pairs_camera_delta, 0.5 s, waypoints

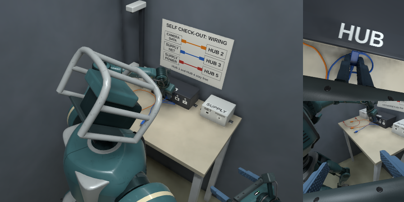R 241 250 778, -49 -22 84, 84 -36 39, 110. L 92 -28 1443, 21 51 83, 81 39 -44, 15. Base. Camera 1808, 3 -77 -64

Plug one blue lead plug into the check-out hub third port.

R: position x=+1 y=-1 z=+1 rotation rx=-0.1 ry=+0.0 rz=+0.0 | L: position x=-2 y=+2 z=+0 rotation rx=+0.4 ry=+0.6 rz=+0.0 grip=-15 | base forward=+0 left=+0 turn_left=+0.0
